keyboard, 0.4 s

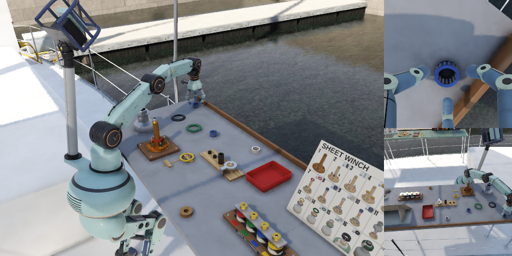R -22 897 1969, 1 100 5, 87 -3 49, 62, tips 0 -39 147, 34 19 147, -34 19 147. Base. Camera 941, -2 49 87, 100 5 0

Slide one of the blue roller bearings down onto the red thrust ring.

> f19 w1 q1 x6 thumb 0 2 0 index 0 1 0 middle 2 0 0
